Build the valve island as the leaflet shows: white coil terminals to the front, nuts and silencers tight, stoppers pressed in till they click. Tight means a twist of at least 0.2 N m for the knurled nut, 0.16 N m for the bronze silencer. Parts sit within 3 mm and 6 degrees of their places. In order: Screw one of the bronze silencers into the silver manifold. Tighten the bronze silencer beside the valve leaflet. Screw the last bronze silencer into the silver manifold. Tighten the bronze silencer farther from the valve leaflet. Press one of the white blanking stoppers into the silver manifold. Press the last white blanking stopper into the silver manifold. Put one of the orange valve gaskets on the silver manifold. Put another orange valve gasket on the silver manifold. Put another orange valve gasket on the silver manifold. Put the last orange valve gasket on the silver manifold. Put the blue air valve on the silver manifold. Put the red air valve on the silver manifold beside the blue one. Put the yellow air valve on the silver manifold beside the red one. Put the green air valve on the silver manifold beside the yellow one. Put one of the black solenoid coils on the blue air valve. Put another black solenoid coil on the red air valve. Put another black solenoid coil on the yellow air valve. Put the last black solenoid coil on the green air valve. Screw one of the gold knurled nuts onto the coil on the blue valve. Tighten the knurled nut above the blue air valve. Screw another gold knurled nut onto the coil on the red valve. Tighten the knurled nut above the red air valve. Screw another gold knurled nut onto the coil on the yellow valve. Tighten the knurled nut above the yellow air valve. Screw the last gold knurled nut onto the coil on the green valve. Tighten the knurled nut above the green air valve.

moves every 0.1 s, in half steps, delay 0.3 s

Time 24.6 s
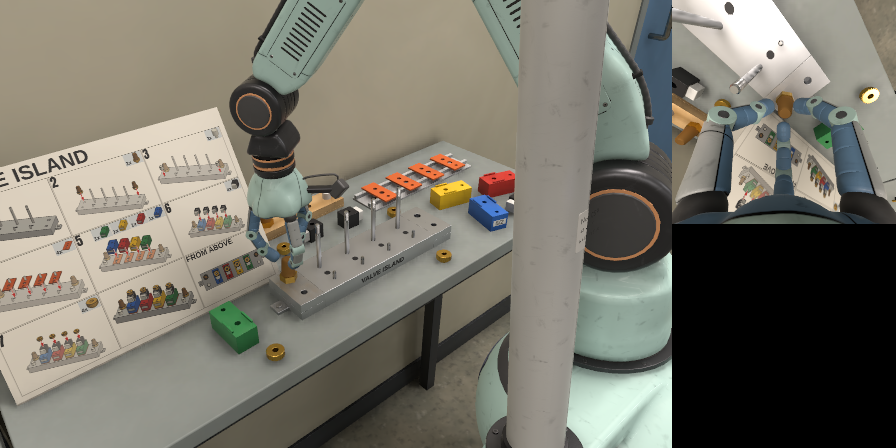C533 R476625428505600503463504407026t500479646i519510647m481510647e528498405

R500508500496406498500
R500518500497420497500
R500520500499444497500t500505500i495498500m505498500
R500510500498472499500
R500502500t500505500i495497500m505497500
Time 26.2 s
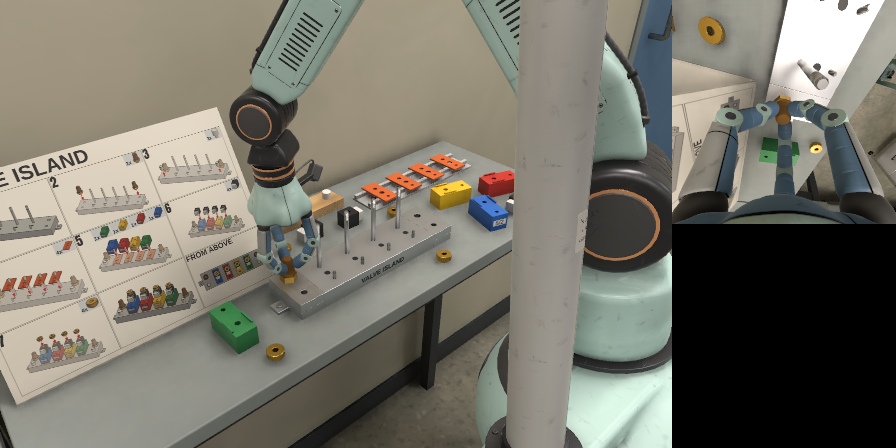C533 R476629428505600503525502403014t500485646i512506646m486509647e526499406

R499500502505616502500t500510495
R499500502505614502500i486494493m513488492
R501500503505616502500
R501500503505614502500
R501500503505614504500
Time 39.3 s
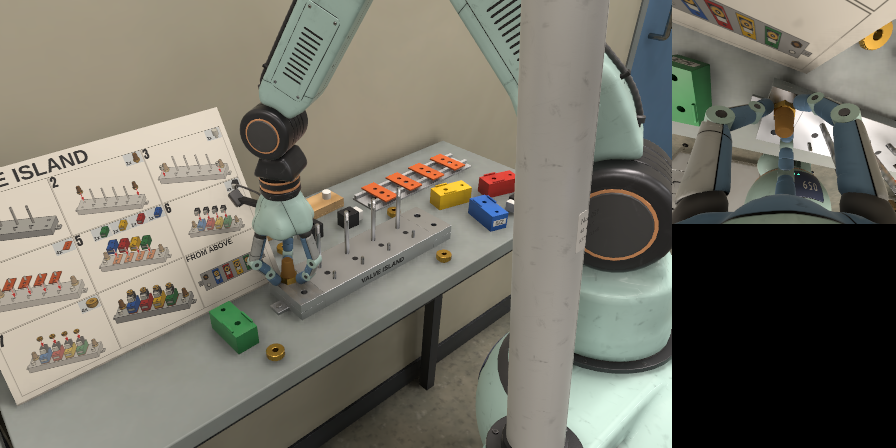C533 R476635428500600500587500549029t500478646i523508646m484513646e523502408

R500432500500496500500t500499501i498501500m496500501
R498440504499470502500t500498501i498502500m496499501
R497456512497442501500
R494466524499418502500i499502500m498499500
R490466533498402504500t500499500
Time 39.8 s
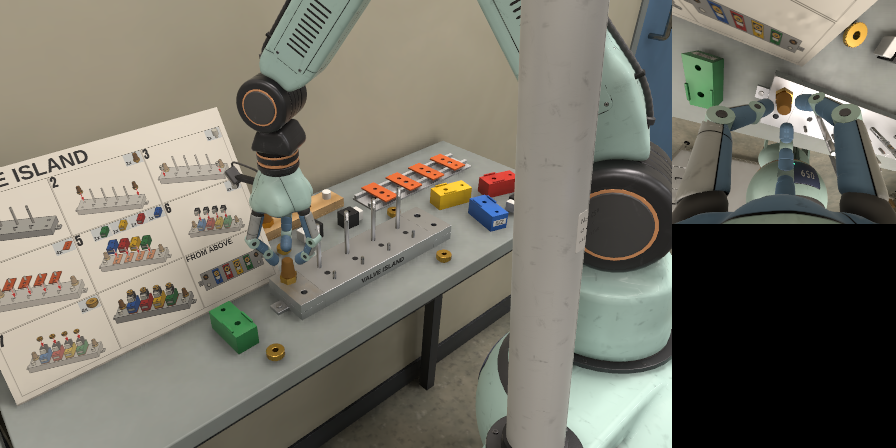C533 R476621428500600500585500553031t500478646i523510647m481514646e532495404

R488468536498398504500
R488472538500398504500
R486474542502394505500
R488474543502394505500
R488476543501396507500
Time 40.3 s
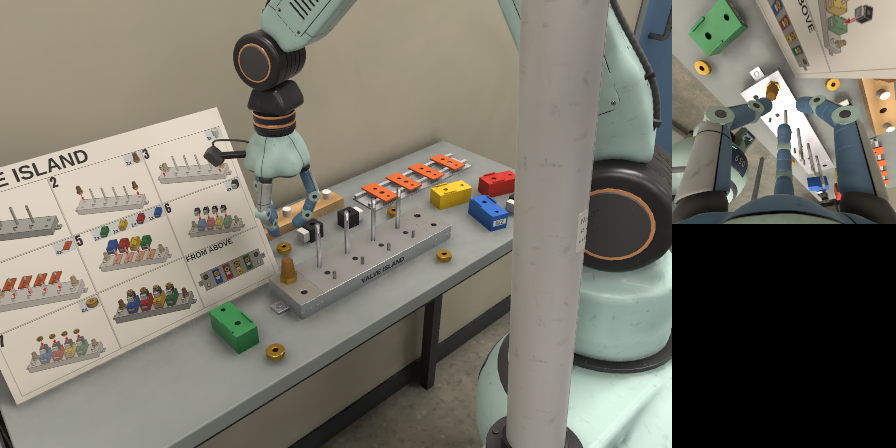C533 R473611435498600498517503598033t500476647i521512647m479512647e535494406

R485476544503394508500
R486478542504398506500
R488478543504402506500
R489478541504416506500
R486476542504436506500
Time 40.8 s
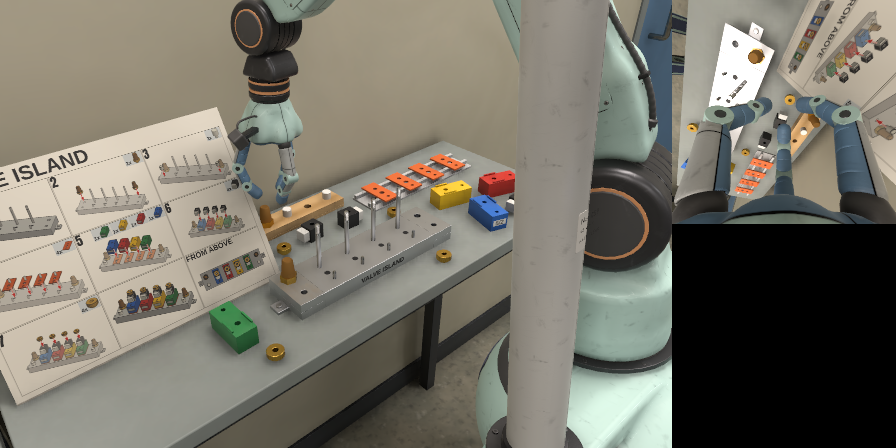C533 R469604447495600496426499567033t500476647i521512647m479512647e535496410

R480470559503466503500
R474462578
R475470581
R479490567500500500500
R487520540
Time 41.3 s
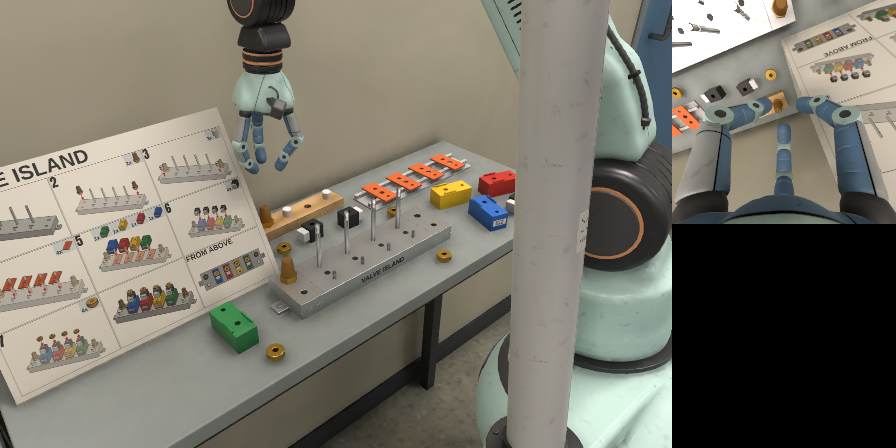C533 R465597461493600495401494515033t500476647i521512647m479512647e531500416

R495550517
R498580504
R500600500
R500594500
R500574500
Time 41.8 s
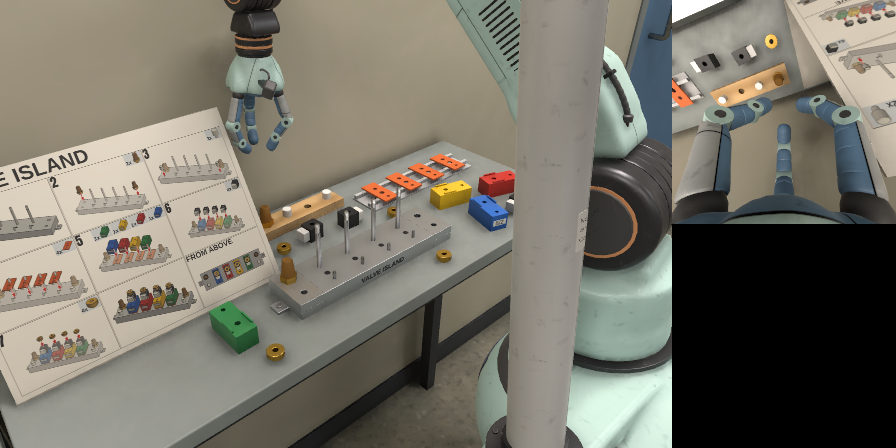C533 R461602473494600494401495515033t500476647i521512647m479512647e525508424

R501548498
R501528498
R500512500
hold
hold
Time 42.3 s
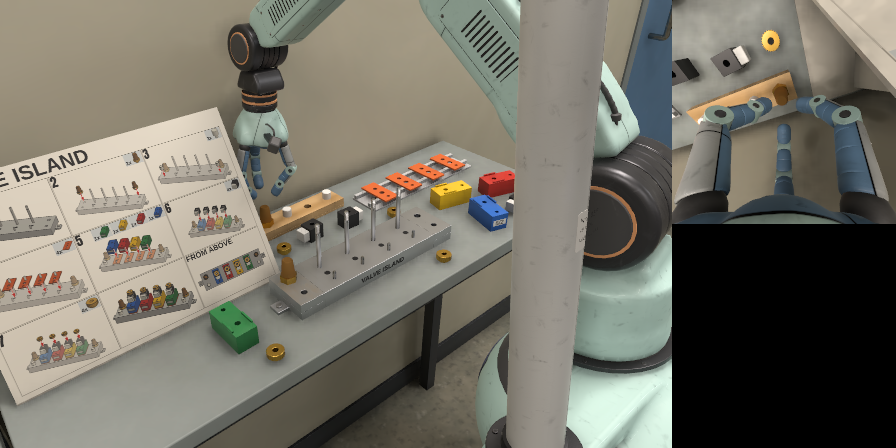C533 R461622473494600494401495515033t500476647i521512647m479512647e521514428

hold
hold
R502512501
R501524503
R499532502
R500532500
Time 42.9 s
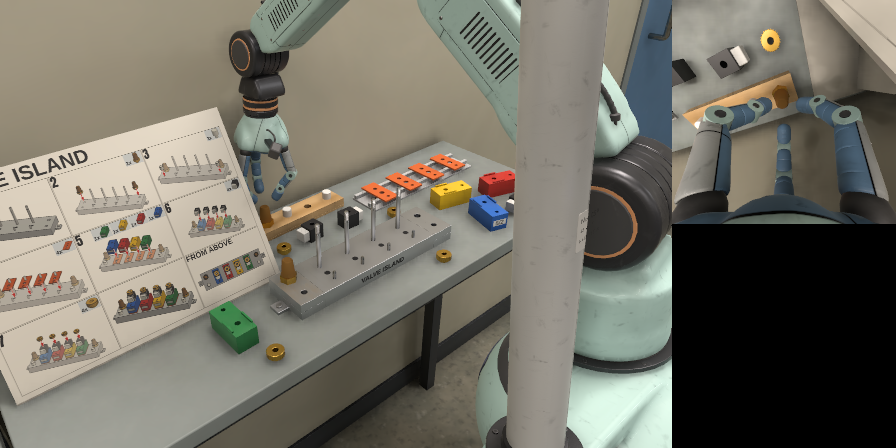C533 R462624473493600495401494515033t500476647i521512647m479512647e521514428

R500526500
R500516500
hold
R500502500
Rt500505500i495498500m504497500
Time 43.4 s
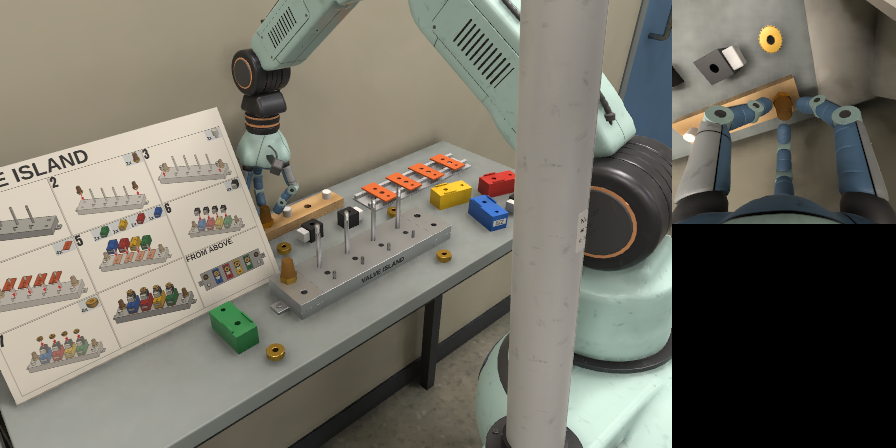C533 R462631474493600494401494515033t500476647i521512647m479512647e519518430

hold
Rt500505500i495498500m504497500
Rt500505500i495497500m505498500
Rt500505500i496497500m505498500
Rt500505500i495497500m505498500
Rt500501500i500499500m505497500
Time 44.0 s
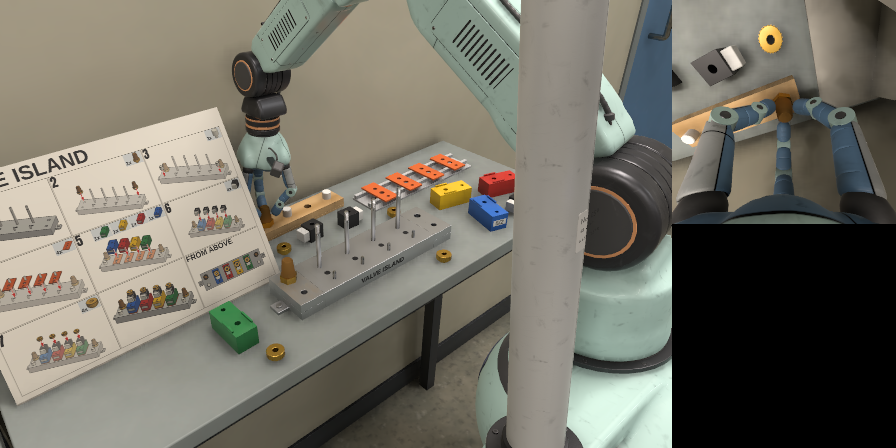C533 R462631474493600494401494515022t500481647i517510647m483509647e519518430

Rt500502499i498498499m501499499
Rt500505498i493496497m505497497
Rt500508496i490494494m508495495
Rt500507497i491495495
hold
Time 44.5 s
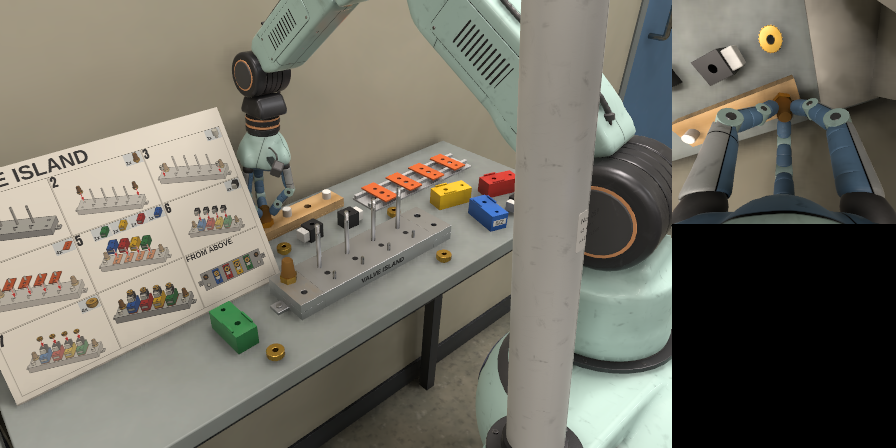C533 R462631474493600494401494515015t500485647i514508647m487508647e519518430

hold
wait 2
R500498500
R500494500
R500482500
R500470500
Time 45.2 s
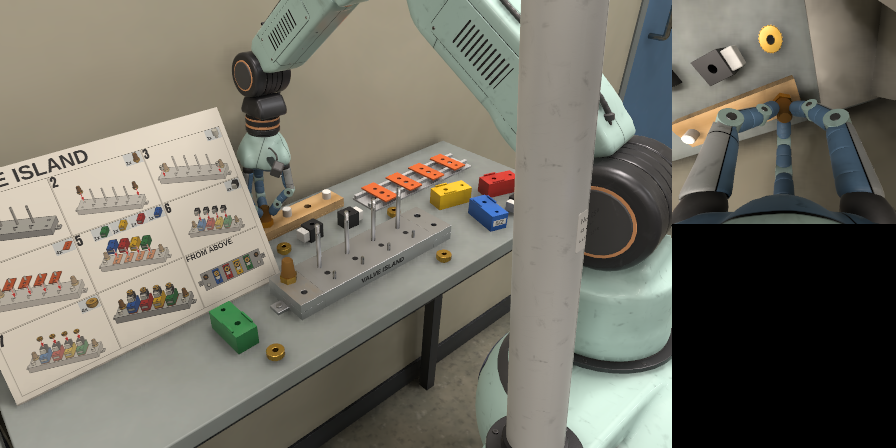C533 R462631474493600494401494515014t500485647i513508647m487507646e519518430

R501466498
R501468498
R500480500
Rt500507496i492493495m509496495
Rt500508496i491493495m510495495
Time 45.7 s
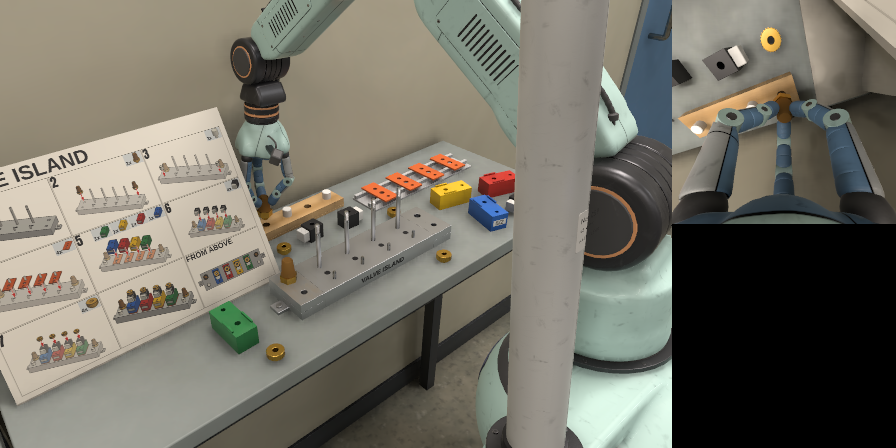C533 R462624474493600495401494515014t500485647i513508647m487507646e521515428

Rt500509496i489492494m511494494
R502498501500498500500i489493494
R511486500500490500500
R526474501502478501500
R558472502503460499500
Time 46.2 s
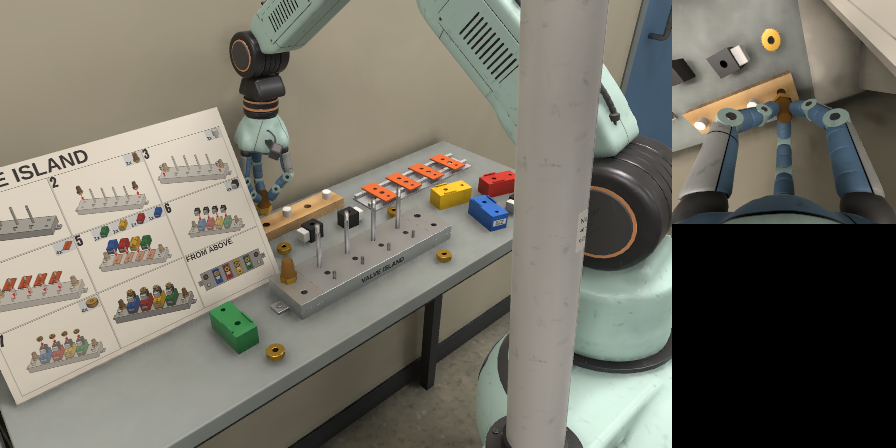C533 R462623474493600494401494515014t500485646i513508647m488507646e521514428

R590478500503444499500
R607486501503436499500
R615494502502432496500
R617496501502430496500
R618496500499430497500
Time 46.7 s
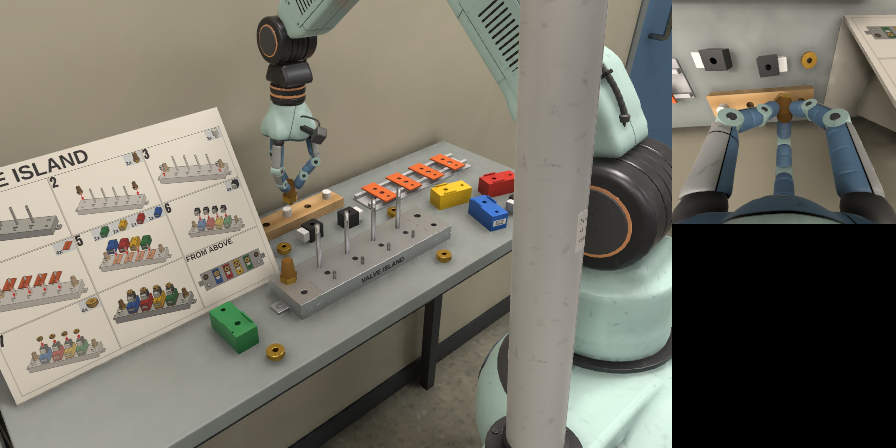C533 R480617474496600494404494473014t500485646i513508647m488507646e532505425

R618498500499430497500
R619498502499430497500
R617502501499430497500
R609508500499434497500
R583520500497446497500
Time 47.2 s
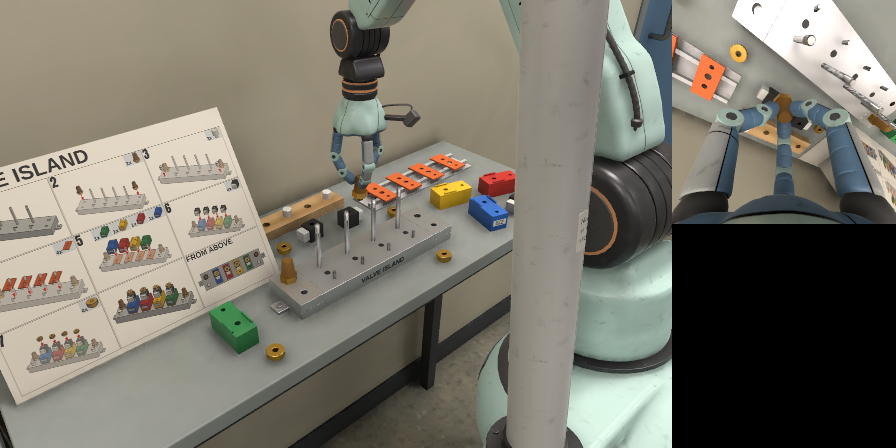C533 R513617474501600493441495419014t500485646i513508647m488507646e545497421

R556530501497460497500
R528528501499476497500
R508520501
R500512500t500508496i491493495m509495495
Rt500507497i493494496m507496496
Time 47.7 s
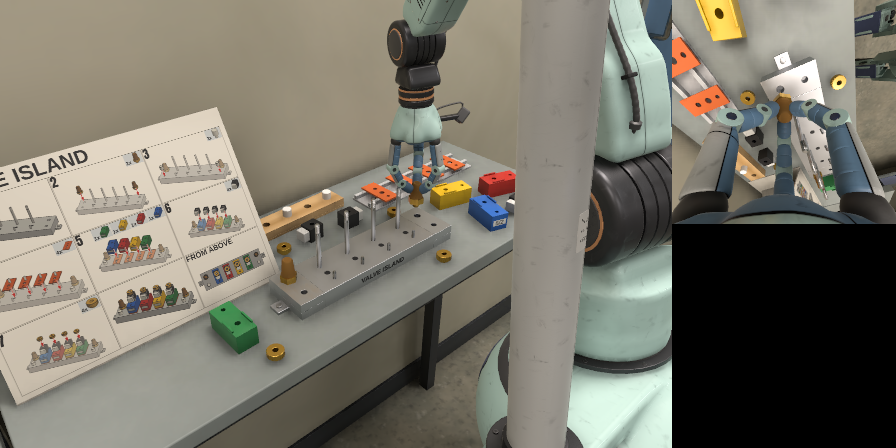C533 R533622474505600493482494402014t500485646i513508647m488507646e551496423

hold
hold
Rm507496497
hold
hold
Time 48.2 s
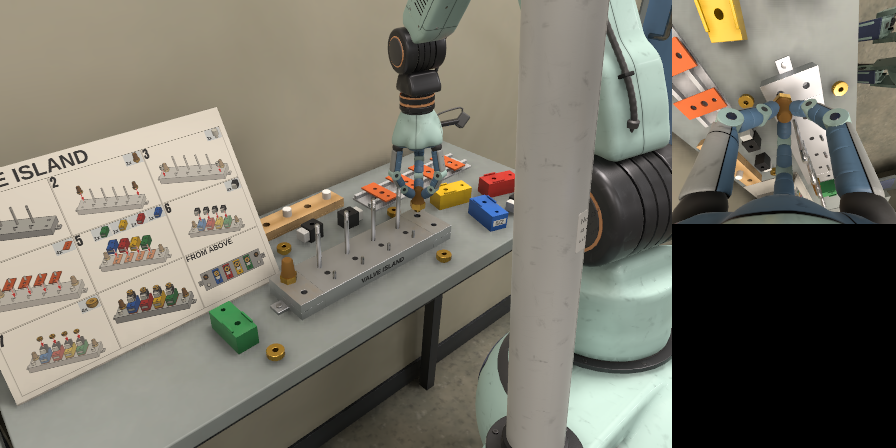C533 R533624474505600493482494402014t500485647i514508647m488507646e550497424

R501504503
R502508505
R500510504
R499510502
R500510500
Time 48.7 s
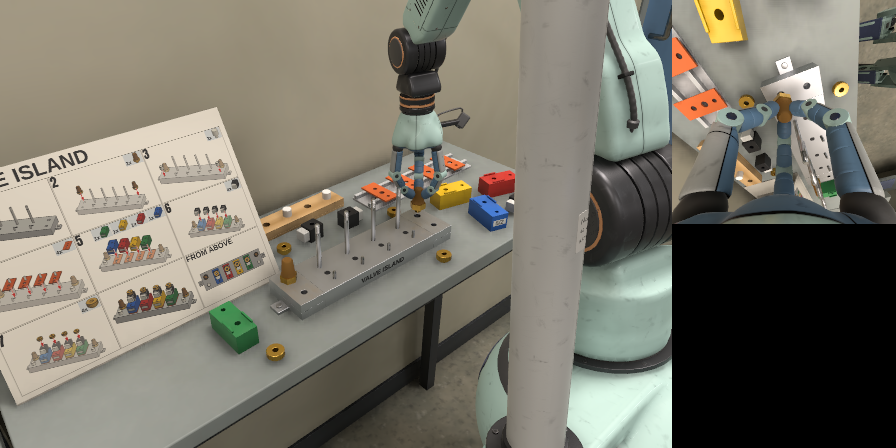C533 R533624475506600493482494402014t500485647i514508647m487508646e550497425

R500510500
R500508500
R500506500
R500504500
R500504500
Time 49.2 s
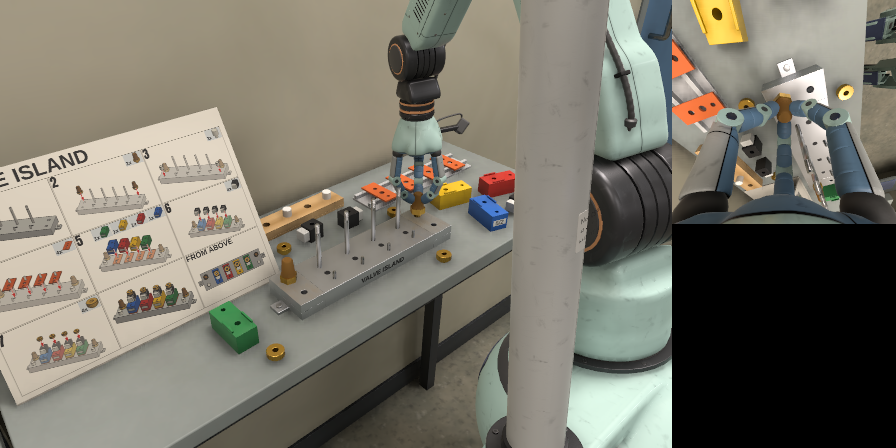C533 R533627475506600493482494402014t500485647i514508647m487508646e549498426

Ri491494496m507494496
Rt500507497i490494495m509493495
Rt500508496i489493494m510492494
Ri488492494
R501502503501506503500
R502500501505530509500
R502500501507560514500
R501500503503588508500
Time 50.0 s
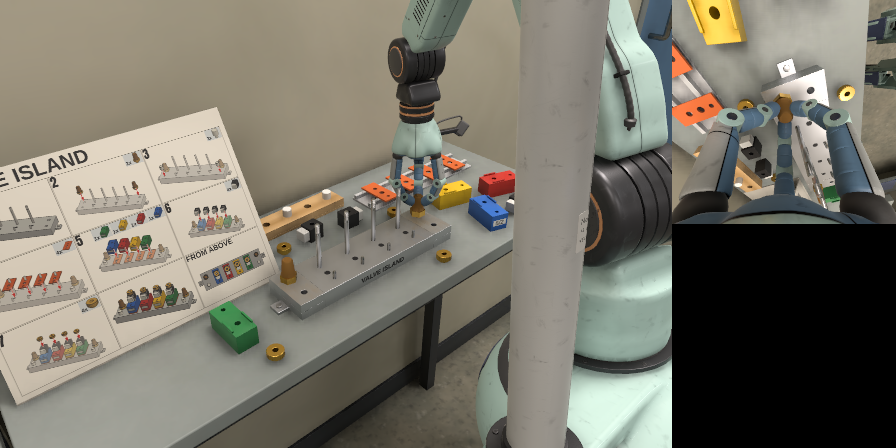C533 R533628475505600493482494402013t500486646i514508647m488508646e549499427

R501500503498606499500t500507497i489494495m509493495
R499500502497614497500t500508496i488494494m510492494
R499500502495616496500
R499500502495616496500m509492494
R499500502495616496500
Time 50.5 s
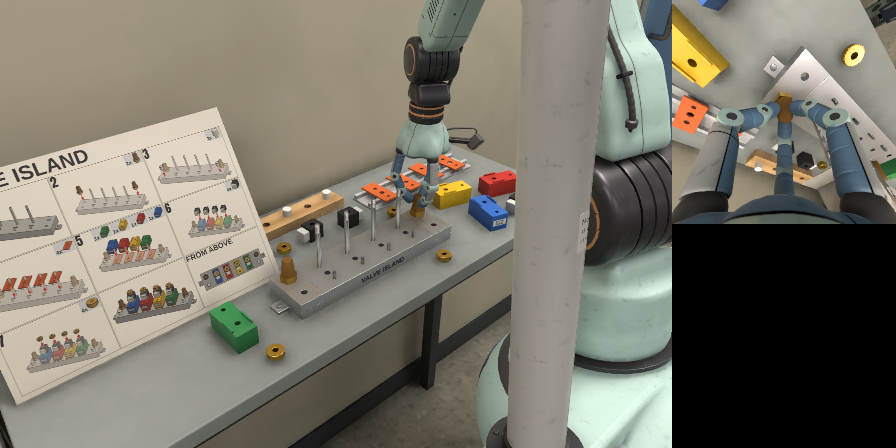C533 R533628475496600496421495439014t500486646i514508647m488508646e552497425

R499500502495616496500
R499500502495616496500
R499500502495618496500
R499500502495618496500
R499500502495616496500
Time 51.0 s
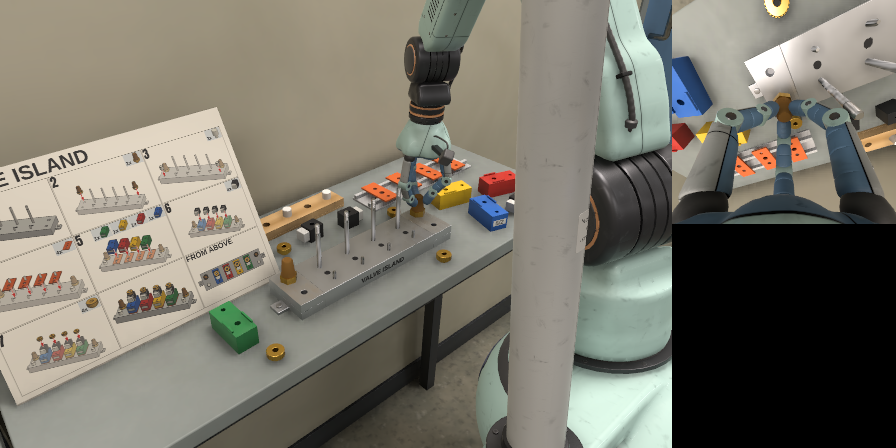C533 R533628475496600496410498544014t500485646i514507647m488507646e552497425

R499500502495618496500i489496495m509495495
R499500502495614496500
R498500504495618496500
R498500504495618496500
R498500504495618496500
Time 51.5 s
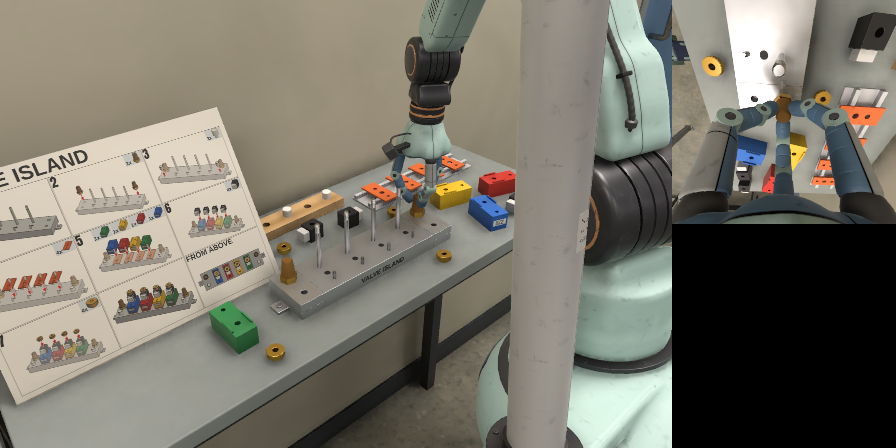C533 R533628475496600496499504600014t500484647i513507646m487506646e552497425

R498500504495616496500
R499500502495618496500t500511495i492495495m512495494
R499500502495618496500
R498500504495618496500
R498500504495618496500
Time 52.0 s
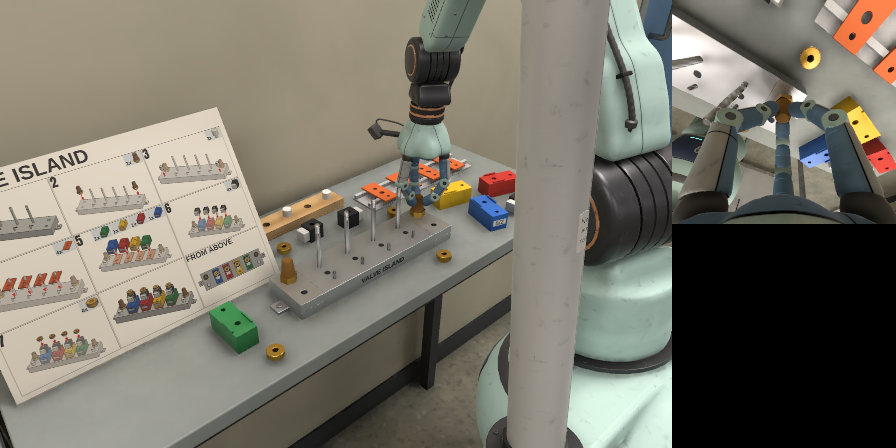C533 R533628475496600496589505545014t500485647i511508646m486506646e552497425

R498500504495610496500
R501500503495596496500
R501500503497576497500t500506497i493494497m509495496
R499500502499546497500t500502499i498498499m503498499
R499500502498518499500t500499500i501500500m499500500
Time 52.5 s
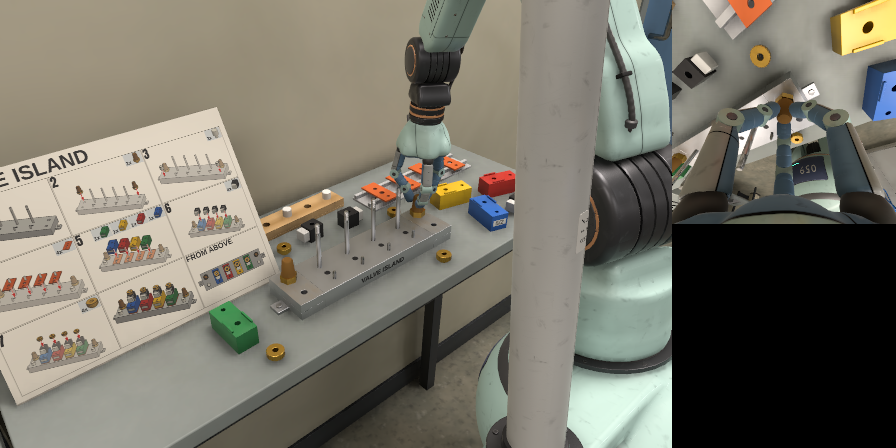C533 R533628475496600496582501443013t500486646i512509646m487508647e552497426

Rt500497500i502501500m497501500
Rt500495500i504502500m496502500
Rt500494500i505502500m496502499
Rm497501499
R500498500500496500500i502500500m499500500
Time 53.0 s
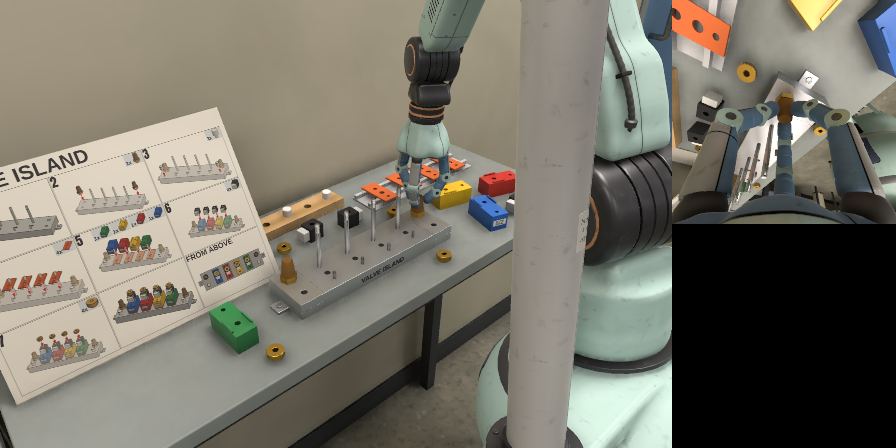C533 R533628475496600496563499422018t500484646i514510646m484510647e552497426

R500488500502472501500
R500480500504444502500
R500484500503418503500
R500492500505402504500
R500498500505394504500
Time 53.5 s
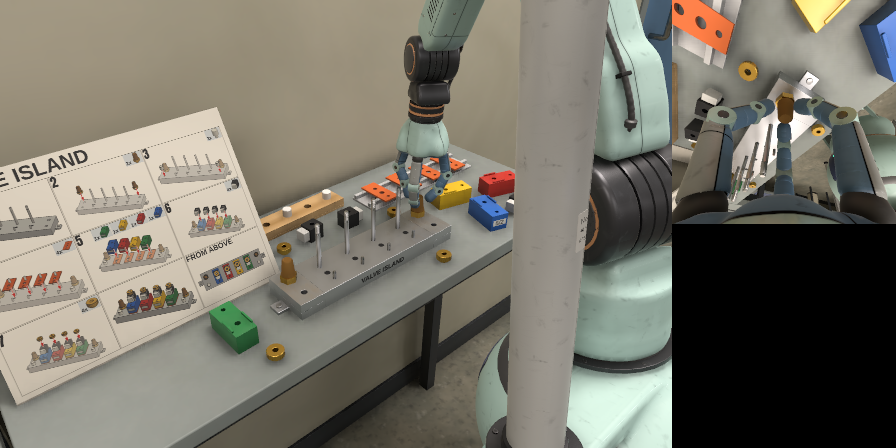C533 R533626475496600496574500432027t500479646i519511646m481511647e552496424

R500500500505390504500
R500500500505394504500
R500500500505392504500
R500500500503390503500
R500500500503392503500
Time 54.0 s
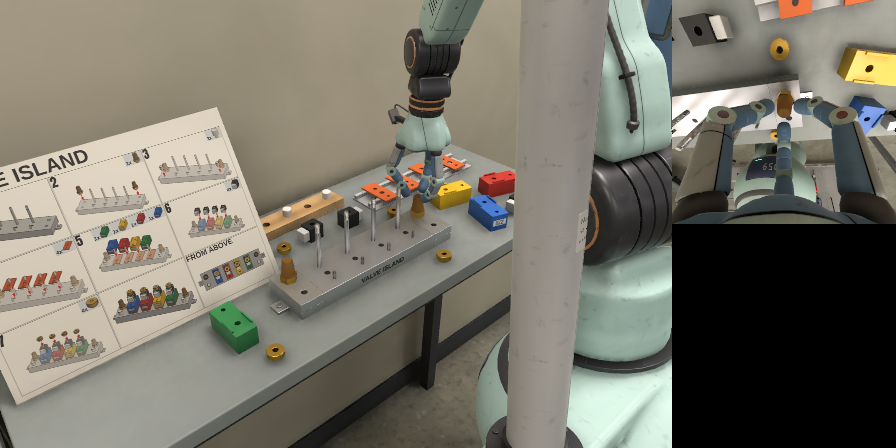C533 R533625475496600496598505521027t500479646i519511646m482511647e552496423

R500500500505392504500
R500500500504394506500
R500500500505394504500
R502500501505394504500
R500500500505392504500
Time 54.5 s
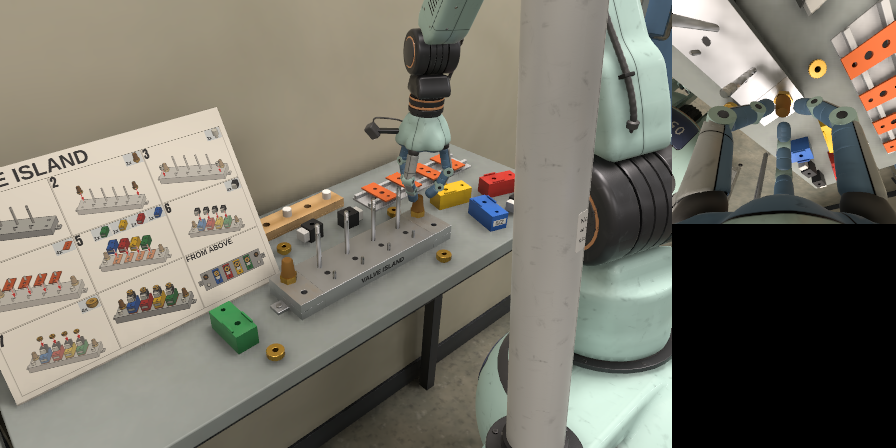C533 R533625475496600496530505595027t500479646i519511646m482511647e552496423

R500502500505390504500
R500500500505390504500
R500500500505392504500
R500500500505392504500
R500504500505396502500
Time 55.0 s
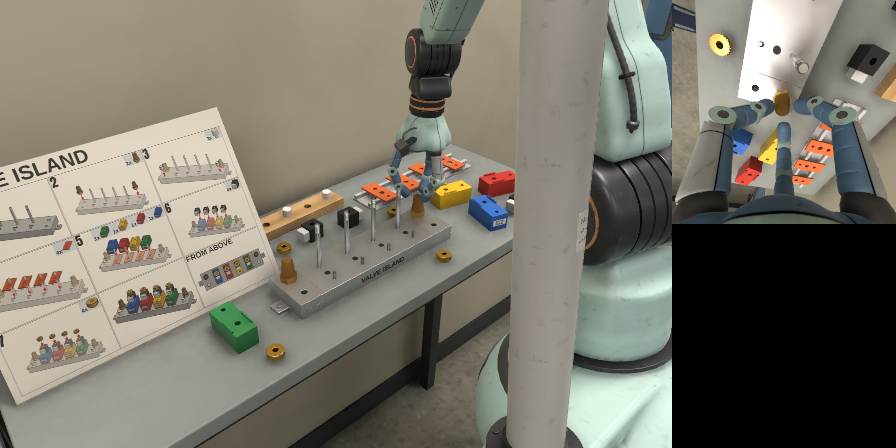C533 R533625475496600496434500575027t500479646i519511646m482511647e552496423

R500514500504412502500
R500520500501432503500t500504500i496498500m505497500
R499514502501460503500
R500504500502486501500t500504500i496498500m505497499
Rt500504500i499500500m505497499
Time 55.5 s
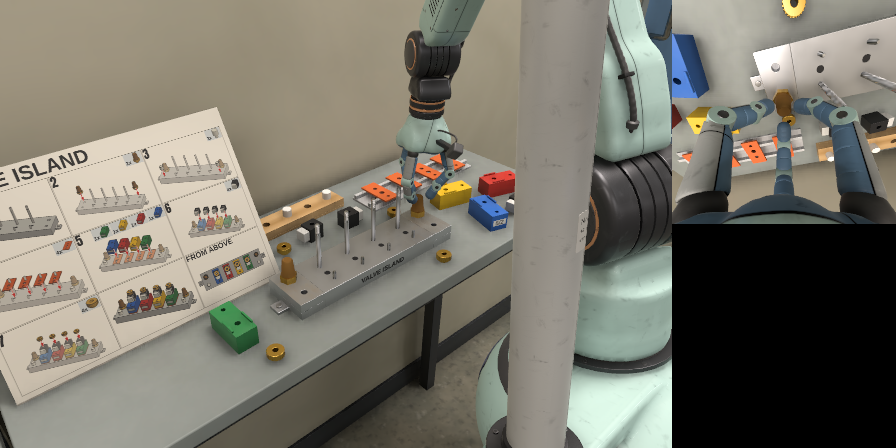C533 R533627475496600496400496492026t500479646i519511646m482511647e552497425

R500500500t500504500m505497500
Rt500499500i501500500
Rt500502499i495497498m503498498
R500502500500504500500t500507497i490494495m507496495
R500502500498526499500t500508496i489493494m508495494
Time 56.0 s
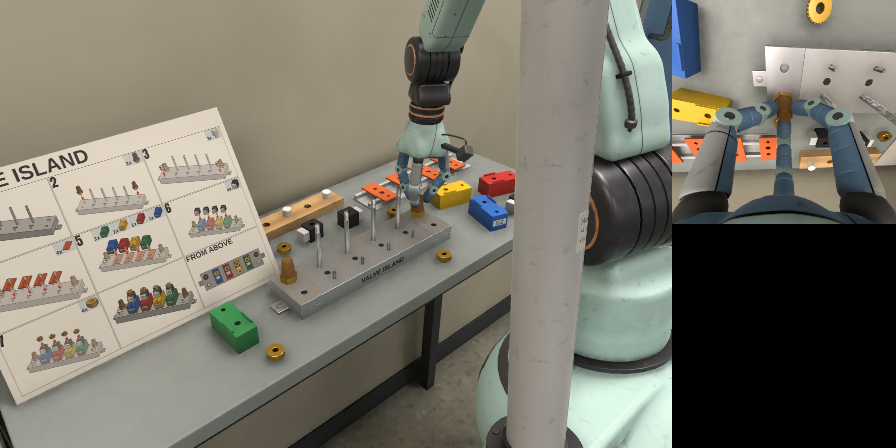C533 R533628475496600496402495480016t500484647i516510647m488507647e552497426

R500500500497556497500i490494495
R500500500497582497500t500507497
R500500500497600497500
R500500500495606496500t500509496i488494495m509495495
R500500500495606496500t500510495i487494494m510494494
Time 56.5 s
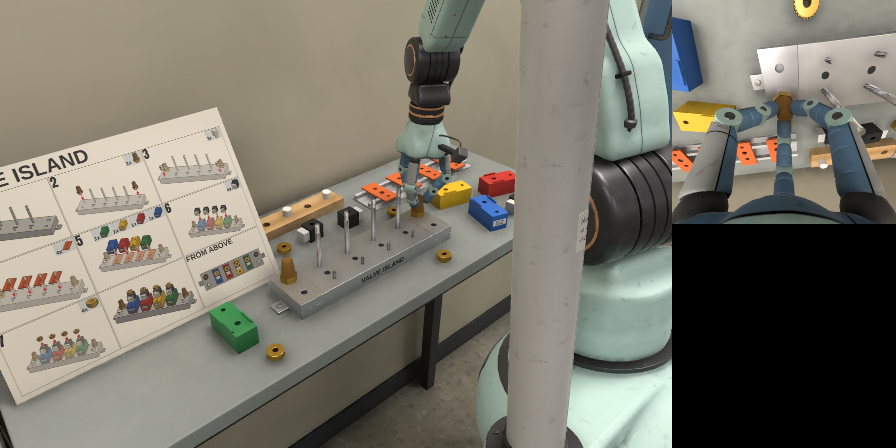C533 R533628475496600496401497510014t500484646i515508646m489506646e552497426

R498500499495608496500t500511495m511494494
R498500499495610496500
R497500501495610496500
R497500501495608496500i489493494
R497500501497608497500
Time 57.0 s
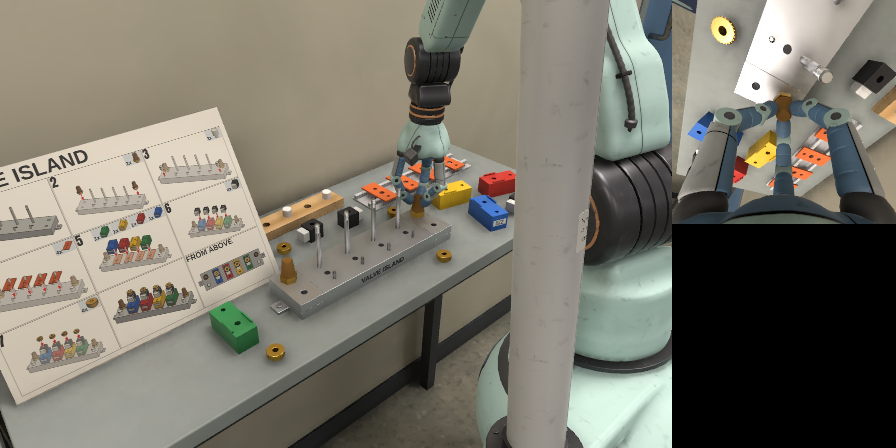C533 R533628475496600496455502589013t500484646i513508646m489505646e552497426

R497500501497608497500
R495500502495608496500
R497500503495608496500
R497500503497608497500i490493495m513494493
R496500505497608497500
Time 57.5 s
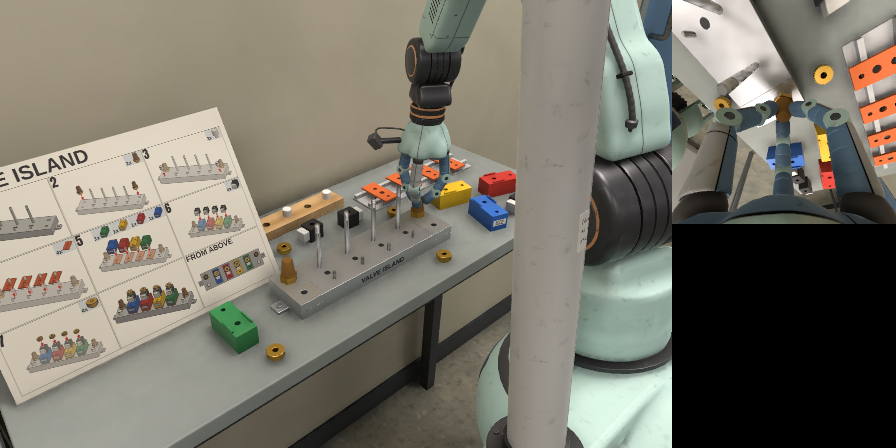C533 R534628475496600496554505584013t500484646i513508646m488505646e552497426

R496500505495608496500
R498500505495610496500
R498500505497608497500
R498500504497602497500i492492495m514493492
R498500504497588497500
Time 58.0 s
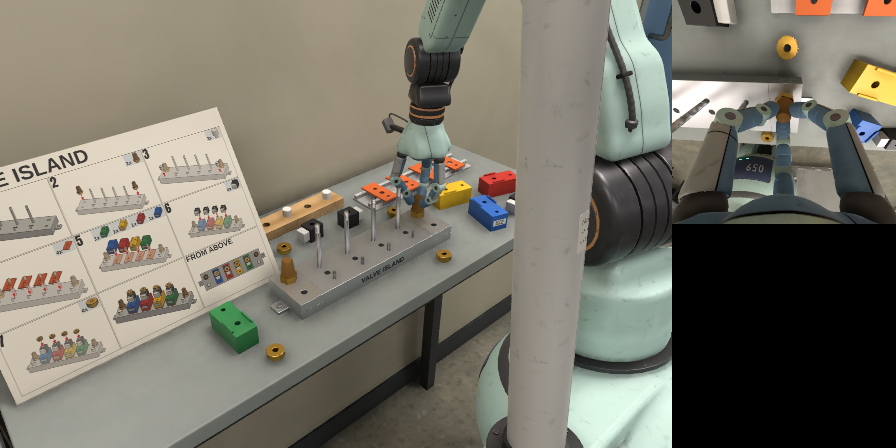C533 R533628474497600496600503495013t500485646i512509646m487506646e551497426

R500502504497570497500t500507497i493493496m511494494
R500500504498542499500t500502499i497498499m504498498
R500500504500516500500t500499500i501501500m499500500
Rt500497500i502501500m497501500
Rt500495500i504502500m496501500
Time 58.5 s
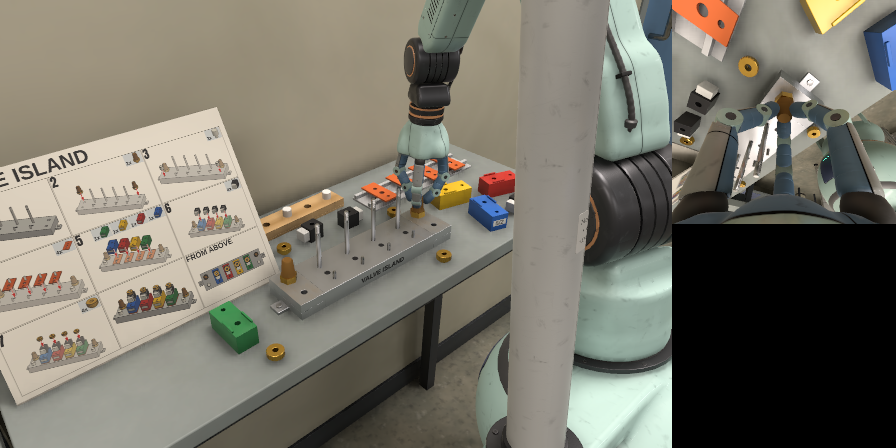C533 R533628474496600496566499425014t500485646i512509646m487507647e552497426

hold
Ri502501500
R500498500500496500500i501500500m498501500
R500488500502474501500t500499500i501500500
R500480500503446503500i502500500
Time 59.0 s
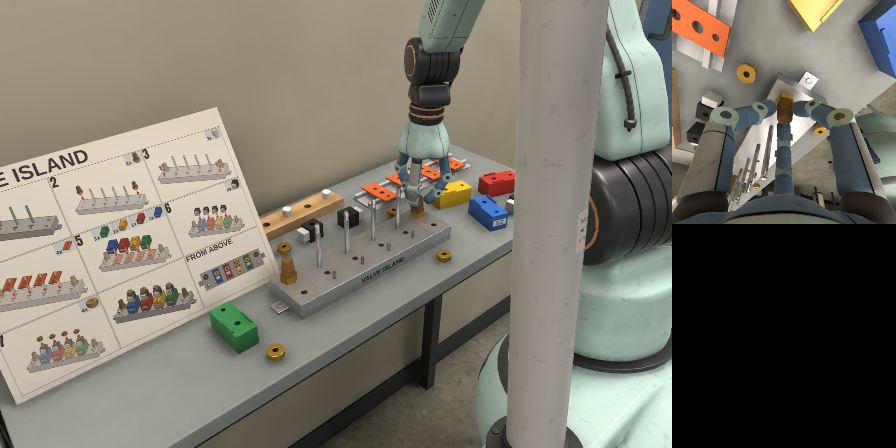C533 R533628475496600496563499422023t500480646i516511646m483509647e551497426

R500484500503420503500
R500492500505400504500i501499500
R500498500505394504500
R500500500505392504500
R500502500505392504500
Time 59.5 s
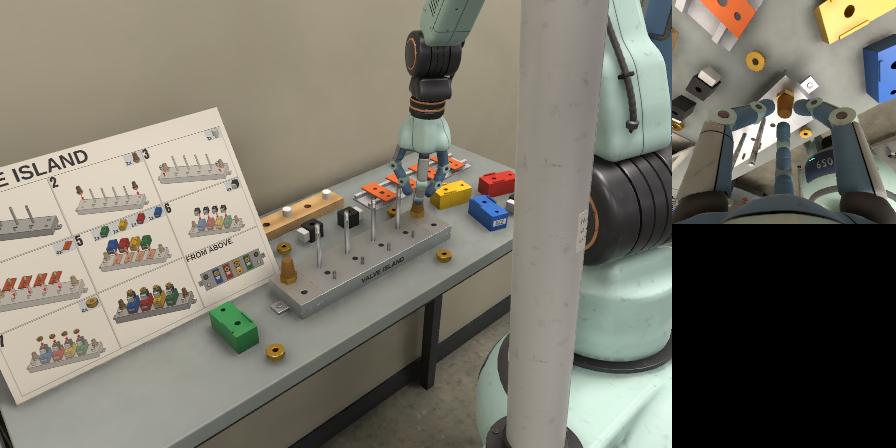C533 R533625475496600496591502460026t500479646i518511646m481510647e552496424

R500502500505394504500
R500500500505394504500m500501499
R500500500505394504500
R500500500505392504500
R500500500503394503500t500499500
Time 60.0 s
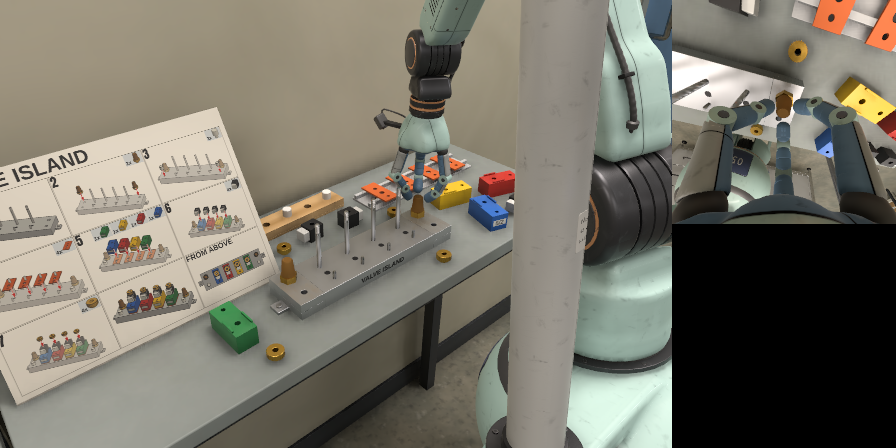C533 R533625475496600496582506557026t500479646i518510646m481510647e552496424

R500500500503394503500
R500500500505394504500
R500500500505392504500
R500500500505392504500
R499500502505392504500
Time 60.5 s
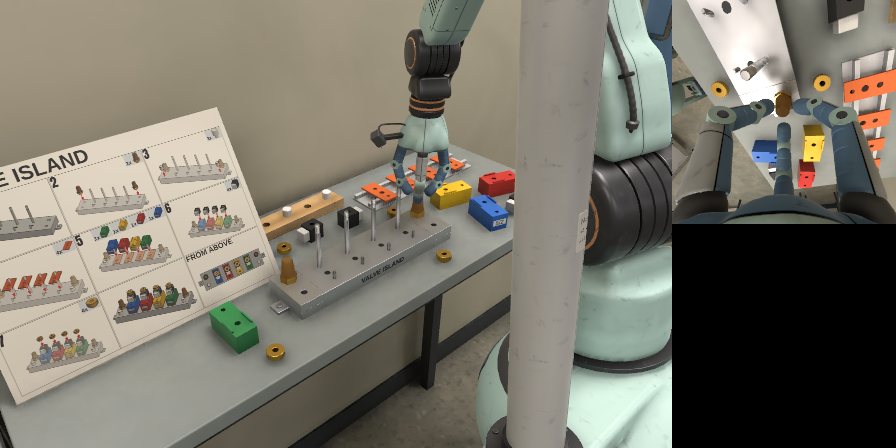C533 R533625475496600496493504600027t500478646i518510646m481511646e552496424

R500500500505394504500
R500500500505392504500
R500500500505392504500
R500500500505396504500
R500500500505394504500
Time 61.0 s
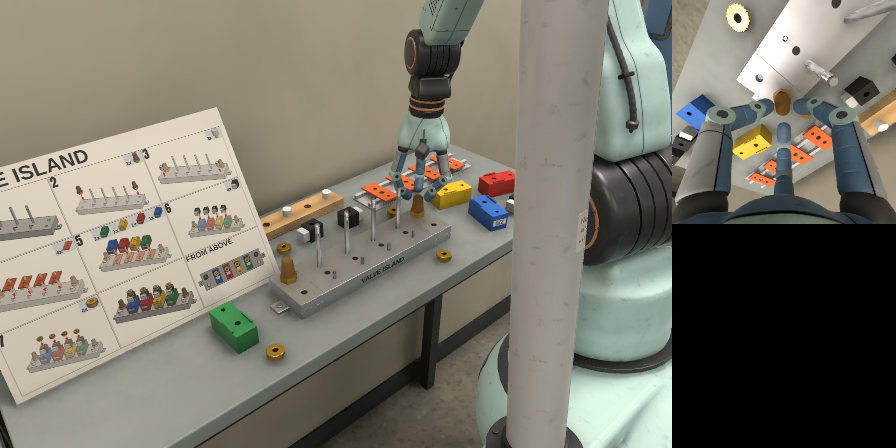C533 R533625475496600496411498546027t500478646i518510646m481511646e552496424

R500500500505392504500
R500500500505394504500
R500500500505394504500
R500502500505396504500
R500512500505410502500
